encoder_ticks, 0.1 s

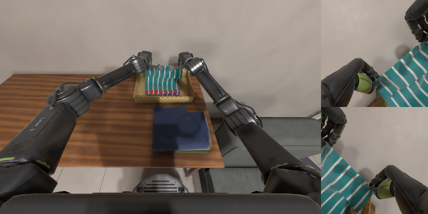R joints 57 15 -42 65 9 -43 31, 756 -128 940, 53 0 -85, 84 15 52, 0, tips 15 39 125, 23 50 126, 4 50 125, -13 47 122, -28 49 110. L joints 74 17 -78 61 15 -41 61, 757 72 946, 53 0 -85, -84 16 -52, 0, tips 16 -36 124, 23 -51 126, 4 -51 126, -13 -47 121, -28 -49 109. Torso joints 394. Base. Head 0 52. Camera 100 0 1356, 61 0 -79, 0 -100 0
2695,2218,1567,2788,2154,1559,2396,0,15,39,125,23,50,126,4,50,125,-13,47,122,-28,49,110,2891,2237,1159,2747,2214,1578,2741,0,16,-36,124,23,-51,126,4,-51,126,-13,-47,121,-28,-49,109,394,0,0,2048,2048,2639

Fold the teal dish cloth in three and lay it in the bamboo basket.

2703,2191,1567,2707,2134,1624,2398,0,17,58,117,20,38,120,5,45,123,-13,47,122,-28,49,110,2878,2202,1162,2662,2185,1634,2748,0,17,-54,118,20,-40,121,4,-45,122,-13,-47,121,-28,-49,109,394,0,0,2048,2049,2638
